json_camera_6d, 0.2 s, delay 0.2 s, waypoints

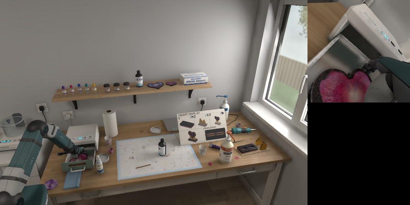R -548 423 1628, 10 89 45, 3 -46 89, 96, tips 16 -23 117, 21 115 118, 4 118 118. Base. Camera 1121, -2 -89 -45
{"arm": {"position": [-0.548, 0.423, 1.628], "rotation": [-0.995, 0.076, 0.071, 0.029, -0.459, 0.888], "gripper": 0.096, "thumb": [0.016, -0.023, 0.117], "index": [0.021, 0.115, 0.118], "middle": [0.004, 0.118, 0.118]}, "base": [0.000, 0.000, 0.000]}

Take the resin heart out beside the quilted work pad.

{"arm": {"position": [-0.549, 0.411, 1.622], "rotation": [-0.995, 0.074, 0.072, 0.029, -0.463, 0.886], "gripper": 0.096, "thumb": [0.014, -0.013, 0.121], "index": [0.021, 0.106, 0.122], "middle": [0.005, 0.111, 0.120]}, "base": [0.000, 0.000, 0.000]}
